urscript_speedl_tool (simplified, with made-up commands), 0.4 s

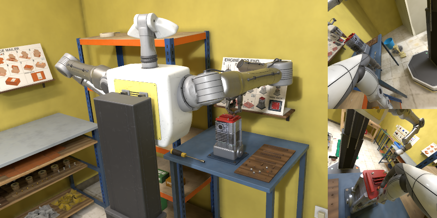R 334 572 1583, -3 100 -3, -100 -3 -7, 0, tips 18 43 122, 19 62 125, 7 47 73, -11 45 65. L -192 701 1605, 0 100 0, -93 0 36, 74, tips 9 10 133, 16 -112 134, 6 -47 81, -11 -43 72. Base. Camera 817, -2 31 95, 100 8 0

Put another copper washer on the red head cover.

right: speedl(in_tool([-0.002, 0.001, 0.003, 0.00, 0.00, 0.00]), a=5)
right: rq_move(254)
right: set_thumb([0.000, 0.000, 0.000])
right: set_index([0.000, 0.000, 0.000])
right: set_middle([0.000, 0.000, 0.000])
right: set_ring([0.000, 0.000, 0.000])
left: speedl(in_tool([0.000, 0.000, 0.000, 0.00, 0.00, 0.00]), a=5)
left: rq_move(73)
left: set_thumb([0.000, 0.000, 0.000])
left: set_index([0.000, 0.000, 0.000])
left: set_middle([0.000, 0.000, 0.000])
left: set_ring([0.000, 0.000, 0.000])
set_base([0.000, 0.000, 0.000])
